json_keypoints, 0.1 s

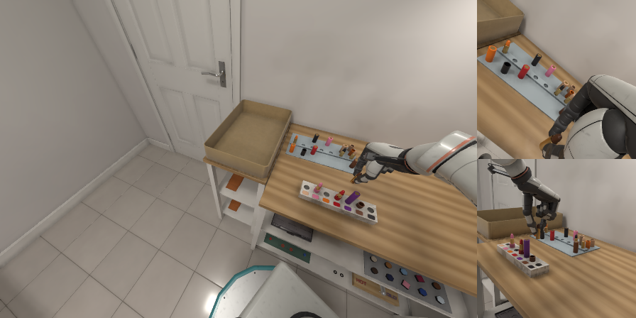R 550 157 127, 2 1 -100, 89 45 2, 1, tips 21 50 176, 23 81 178, 9 64 89, -15 60 80, -31 59 73. Base. Camera -5 213 611, 46 48 -75, 72 -70 0
{"arm": {"points": [546.9, 155.2, 246.8, 540.0, 151.7, 126.5, 559.1, 161.3, 127.1], "thumb": [21.3, 49.8, 176.3], "index": [22.6, 80.9, 178.2], "middle": [9.3, 64.2, 89.3], "ring": [-14.5, 60.0, 80.0], "little": [-30.9, 59.1, 72.7]}, "base": [0.0, 0.0, 0.000]}

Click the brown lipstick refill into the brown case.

{"arm": {"points": [526.3, 111.6, 239.3, 518.4, 107.0, 119.2, 536.3, 116.0, 119.4], "thumb": [23.5, 66.3, 170.8], "index": [25.7, 64.2, 172.5], "middle": [9.2, 64.1, 89.0], "ring": [-14.8, 60.5, 79.6], "little": [-30.3, 59.0, 72.7]}, "base": [0.0, -0.1, 0.000]}
